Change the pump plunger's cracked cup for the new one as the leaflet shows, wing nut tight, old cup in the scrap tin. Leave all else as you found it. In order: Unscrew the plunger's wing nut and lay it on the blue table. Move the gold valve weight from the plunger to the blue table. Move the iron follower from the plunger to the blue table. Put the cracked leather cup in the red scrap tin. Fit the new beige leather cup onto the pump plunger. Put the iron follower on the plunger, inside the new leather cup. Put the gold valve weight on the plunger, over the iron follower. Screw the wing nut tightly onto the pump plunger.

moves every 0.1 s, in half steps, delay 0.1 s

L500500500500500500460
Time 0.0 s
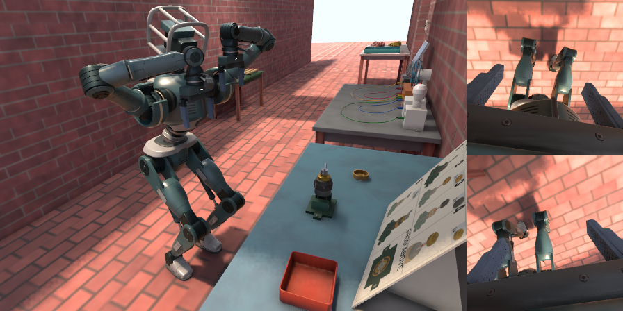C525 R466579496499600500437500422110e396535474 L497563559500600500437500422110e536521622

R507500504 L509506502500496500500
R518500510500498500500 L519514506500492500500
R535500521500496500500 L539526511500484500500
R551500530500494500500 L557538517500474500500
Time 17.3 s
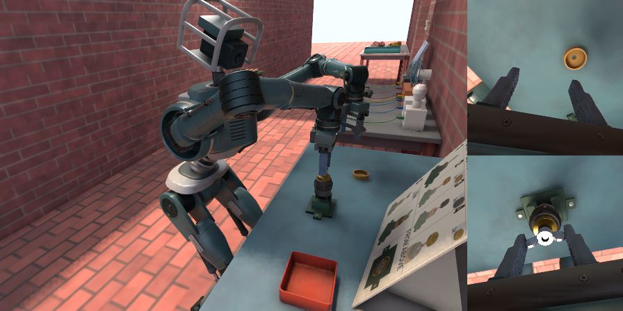C525 R561604444499600500456500410051e503534400 L604602506501600500534500406070e589548580

R500500500500500500490
R500500500500500500490
R500496500
R500490500
R500488500
hold
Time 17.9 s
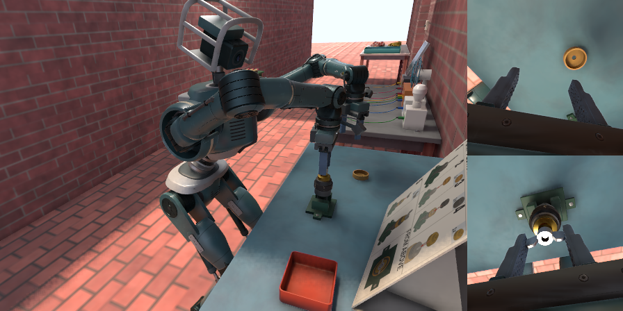C525 R561603444499600500456500410050e502534400 L604602506501600500534500406070e589548580

hold
hold
R500486500
R497472494
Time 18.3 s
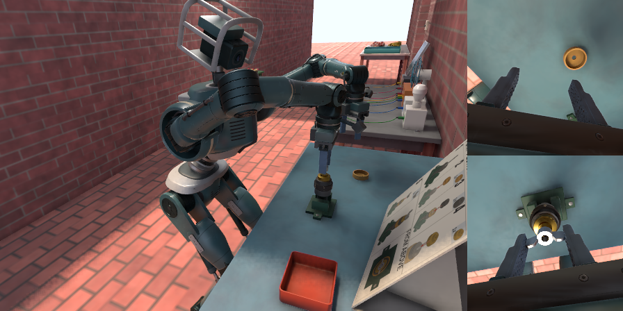C525 R561602444499600500456500410050e502534400 L604602506501600500534500406070e589548580

R484472470
R473480443
R464492424e441504460
R459504417e436510458
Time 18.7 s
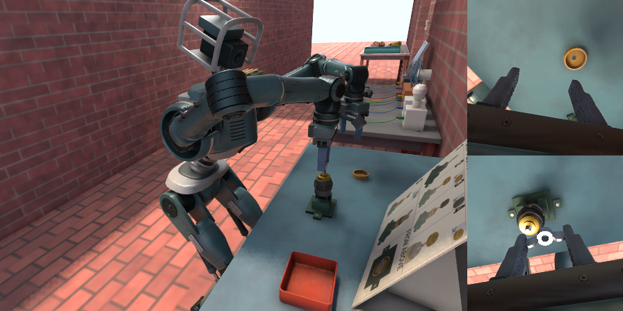C525 R557597435499600500456500410050e496533397 L604602506501600500534500406070e589548580

R458514416e436518458
R459524417e439524461
R467546432
R476570452
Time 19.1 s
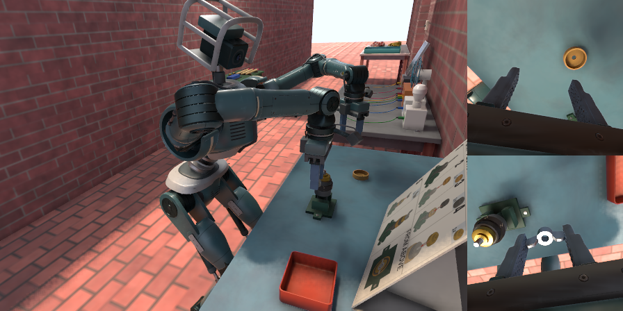C525 R548602417499600501456500410050e482537387 L604602506501600500534500406070e589547580

R487586475
R497592492
R500590500e518530495
R500584500e517526496
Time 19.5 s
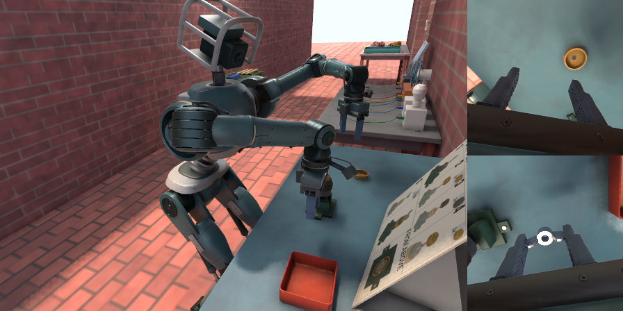C525 R545618412499600500456500410050e479546383 L604602506501600500534500406070e589547580

R500564500
R499542501
R500528500
R500520500
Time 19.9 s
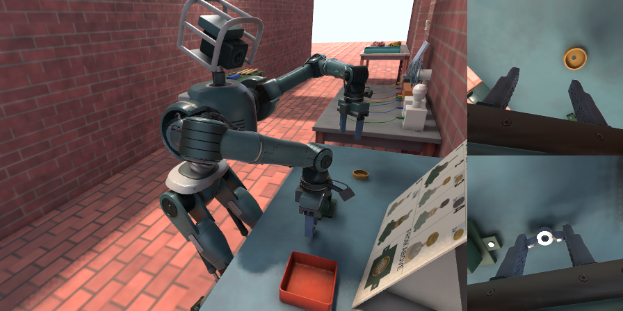C525 R545633412499600500456500410050e483551382 L604602506501600500534500406070e589548580

hold
R500502500
hold
hold
R500500500500500500512
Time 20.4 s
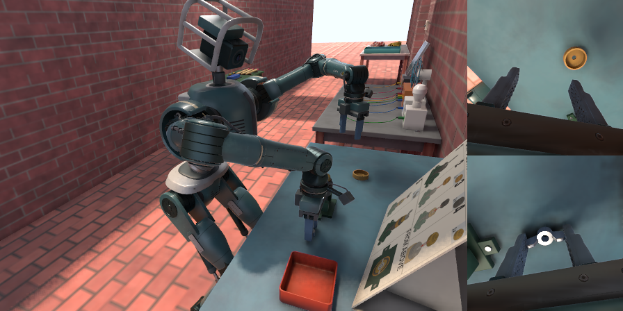C525 R545636412499600500456500410050e483552382 L604602506501600500534500406070e589548580

hold
hold
hold
R500492500
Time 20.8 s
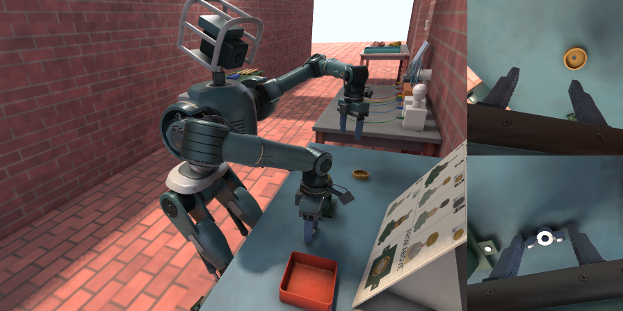C525 R545636412499600500456500410062e483552382 L604602506501600500534500406070e589548580

R500478500
R500458500
R500436500
R500418500e482462508
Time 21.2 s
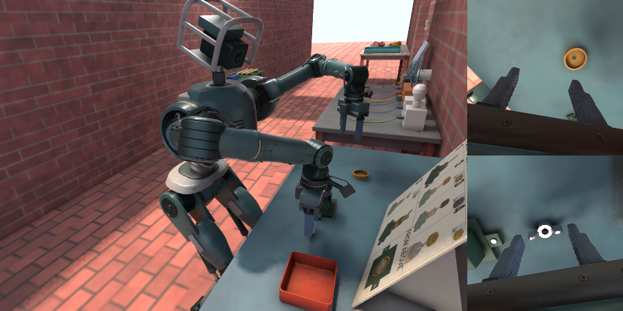C525 R545631412499600500456500410062e482550382 L604602506501600500534500406070e589548580

R500408500e482458511
R503406506e488462511
R506408514e498464514
R517426535e518466522
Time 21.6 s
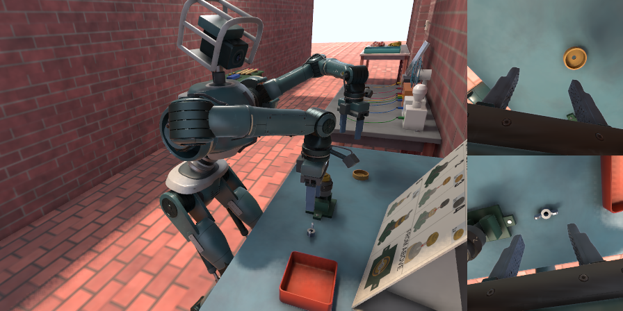C525 R546608413499600500456500410062e478542384 L604601506501600500534500406070e589547580

R531454561e543468530
R541478577
R542494584
R541502586
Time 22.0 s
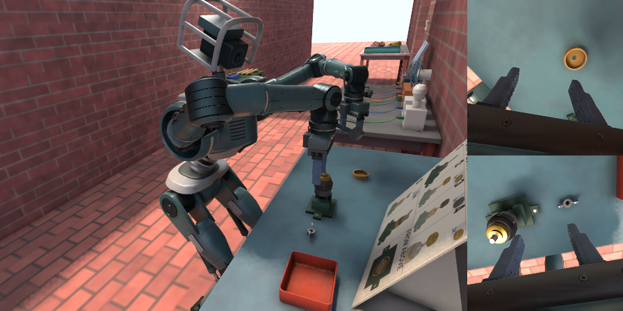C525 R552599424499600500456499410062e486535390 L604602506501600500534500406070e589548580

R541506586e566488546
R533520568e553494540
R519540536
R506550511
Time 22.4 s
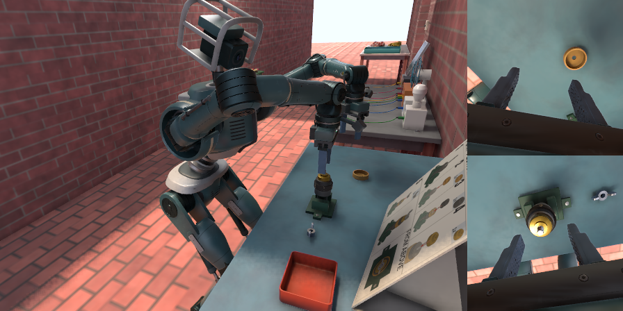C525 R561602443499600500456499410062e501533400 L604602506501600500534500406070e589547580

R500542503
R499526501
R500512500
hold
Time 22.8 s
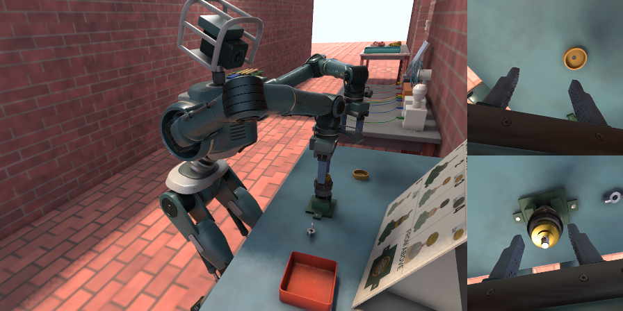C525 R561610444499600500456500410062e504537400 L604602506501600500534500406070e589548580

hold
hold
R500500500500500500460
R500500500500500500460
R500500500500500500460
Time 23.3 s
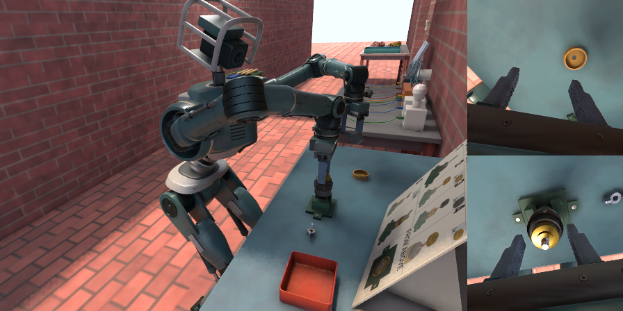C525 R561610444499600500456500410059e504537400 L604602506501600500534500406070e589548580

R500500500500500500460
R500500500500500500460
hold
R500490500
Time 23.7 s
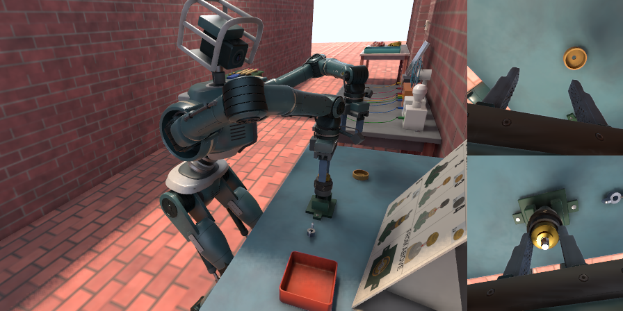C525 R561610444499600500456500410036e504537400 L604602506501600500534500406070e589548580

R500474500
R499456501
R496442502
R474452511e476472503
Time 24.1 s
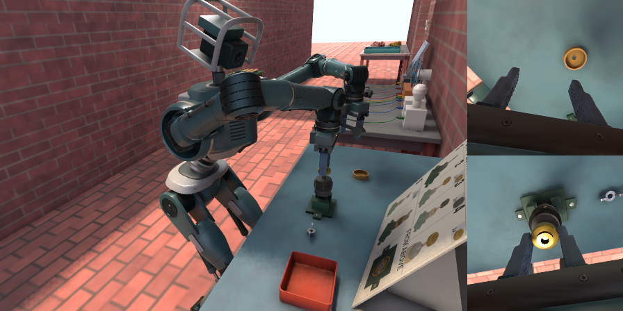C525 R561603444499600500456500410036e503535400 L604602506501600500534500406070e589548580

R438478530e466472496
R418510539e468482490
R418538539e480494490
R438568530e498508493
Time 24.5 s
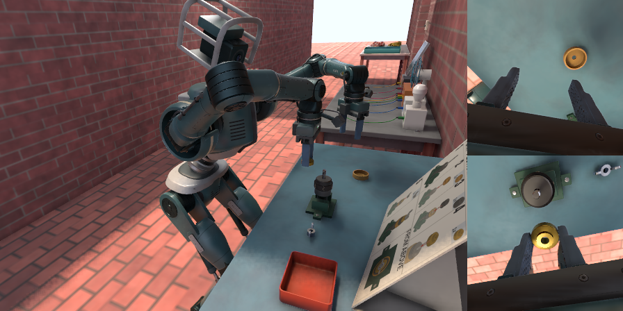C525 R548601450500600500456500410036e497530399 L603601506501600500534500406070e589548580

R467590516e520524496
R487602505e534534498
R496604502e540540501
R499588501e536538503
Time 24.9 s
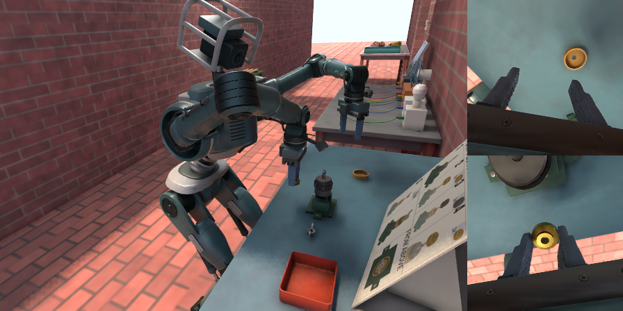C525 R541621453499600500456500410036e500534398 L604602506501600500534500406070e589548580

R500566500e527530503
R500546500
R500530500
R500516500
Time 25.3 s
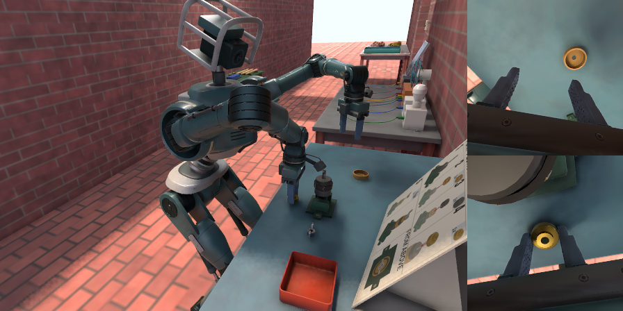C525 R540635454499600500456500410036e507541399 L604602506501600500534500406070e589547580

hold
hold
R500502500500500500515
hold
hold
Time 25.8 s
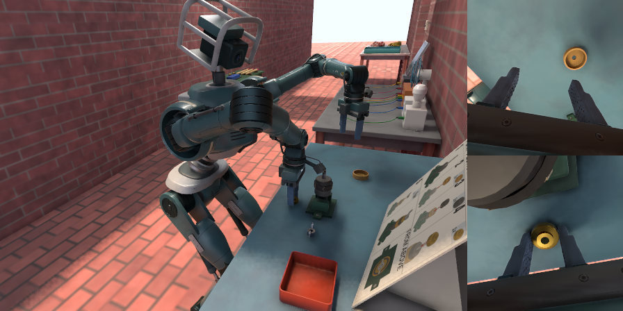C525 R540636454499600500456500410037e507542399 L604602506501600500534500406070e589548580

hold
R500496500
R500484500
R500468500
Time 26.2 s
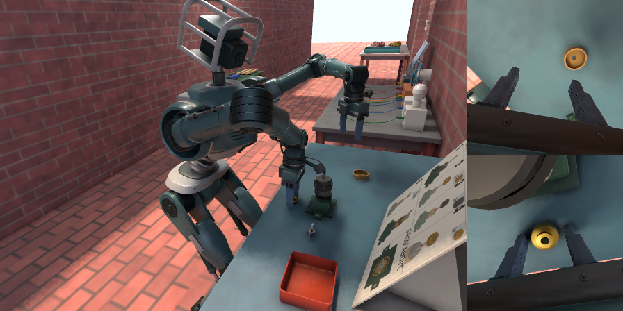C525 R540636454499600500456500410051e507542399 L604602506501600500534500406070e589548580

R500446500
R501426499
R501412499e463458499
R503406500e463456502
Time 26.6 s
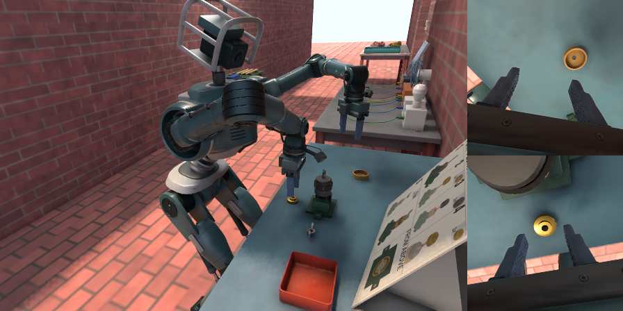C525 R541625454499600500456500410051e503537398 L604602506501600500534500406070e589548580

R507404498e466464502
R518410492e475472504
R544436478
R569466465
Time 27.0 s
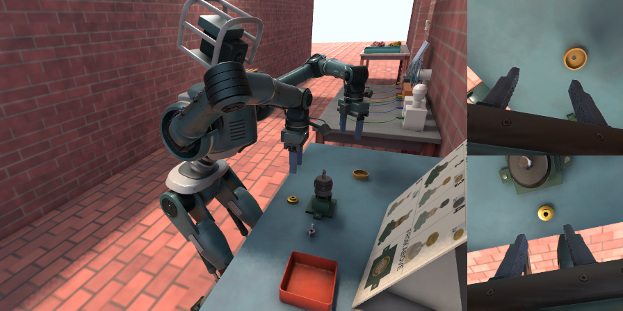C525 R543604453499600500456500410051e495529399 L603602506501600500534500406070e589548580

R579494461
R576512464e534520510
R548534476e527520506
R521550489e518520501
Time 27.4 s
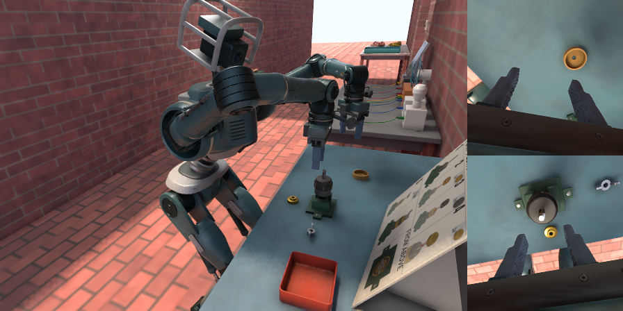C525 R559601445498600500456500410051e501532400 L604602506501600500534500406070e589548580

R506550497
R501542501
R499534501
R500526500
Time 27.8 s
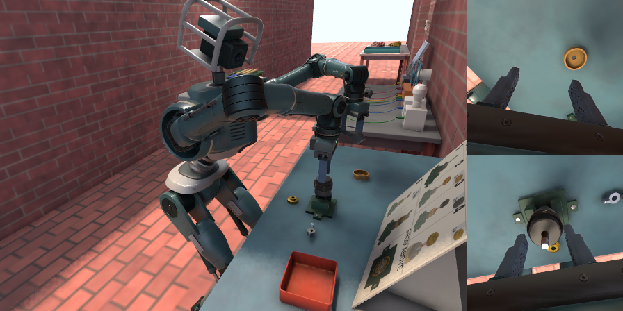C525 R561611443498600500456499410051e504537400 L604602506501600500534500406070e589548580

R500514500
hold
R500504500
hold
R500504500500500500460
R500504500500500500460
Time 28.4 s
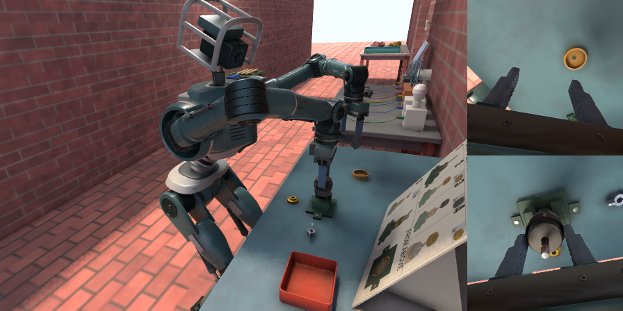C525 R561614444499600500456500410051e505538400 L603602506501600500534500406070e589548580

R499504499500500500460
R499504499500500500490
R500500500500500500490
R500486500500500500490
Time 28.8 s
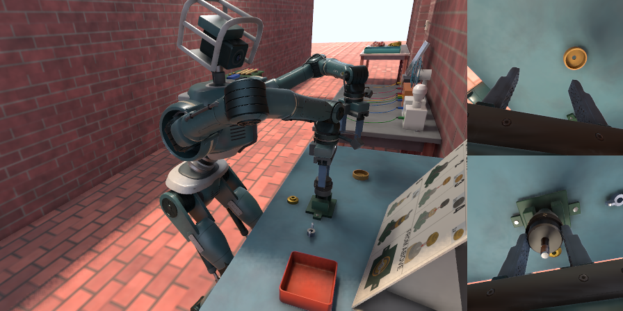C525 R561614444499600500456500410045e505538400 L603602506501600500534500406070e589548580

R500468500
R500448500
R500436500
R500432497e485472508
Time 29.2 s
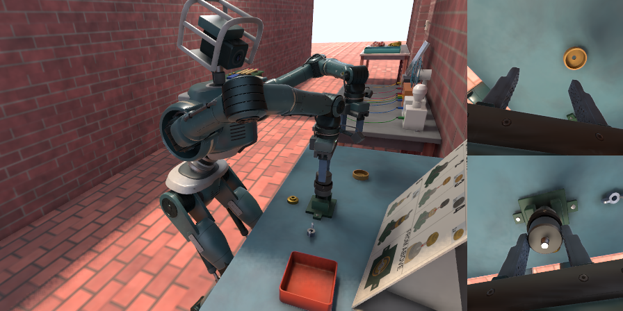C525 R561608443499600500456500410045e503536400 L604602506501600500534500406070e589548580

R501438490e485476505
R503460455e478492488
R507482418e469508472
R506500398e469520466
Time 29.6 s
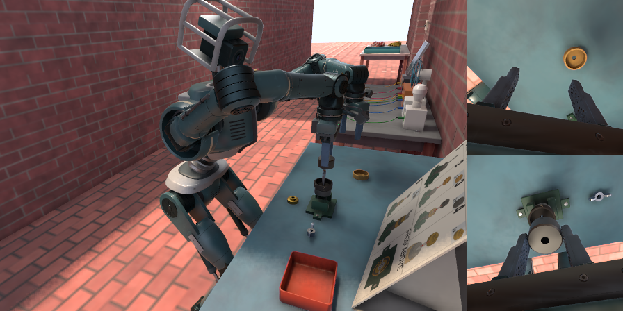C525 R562596439499600500456499410045e499532399 L604602506501600500534500406070e589547580

R506510395e473524467
R508528402e480528471
R506550413e486532474
R503576443
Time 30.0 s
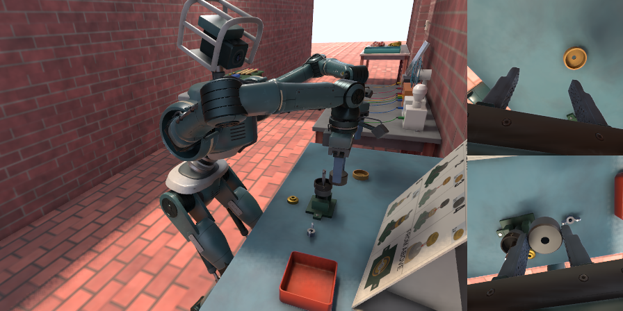C525 R563597419499600501456500410045e493537392 L604602506501600500534500406070e589548580

R502596474
R501602493
R500598500
R499578501e514530496
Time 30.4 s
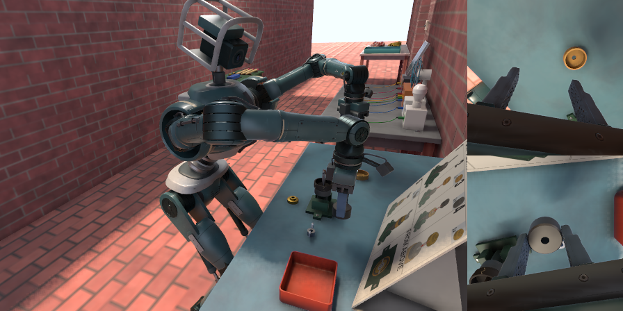C525 R563615409499600500456500410045e494547388 L604602506501600500534500406070e589548580

R499556501e513518501
R501534501
R500522500
hold
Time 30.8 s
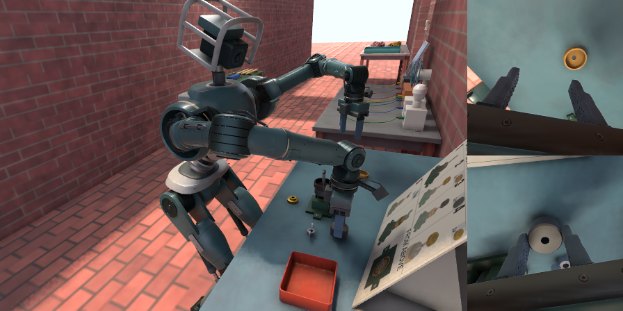C525 R563632409499600500456500410045e496552387 L604602506501600500534500406070e589548580

R499502501
hold
hold
R500500500500500500522
hold
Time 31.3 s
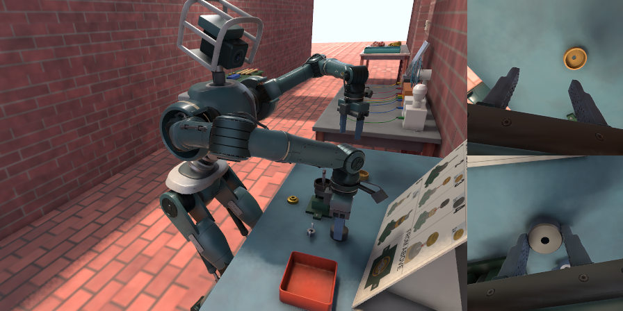C525 R563633409499600500456500410045e497553387 L604602506501600500534500406070e589547580

hold
hold
hold
hold
R500492500
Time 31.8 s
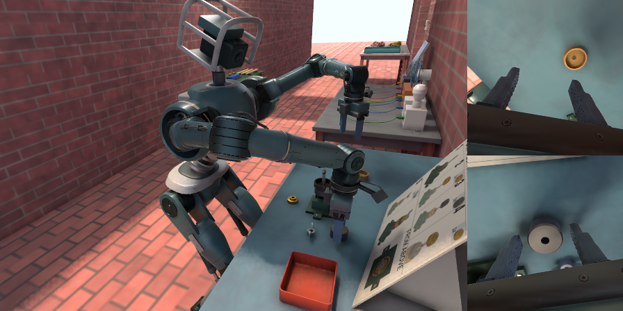C525 R563633409499600500456500410067e497553387 L604602506501600500534500406070e589548580

R500476500
R500450500
R500422500
R500406500
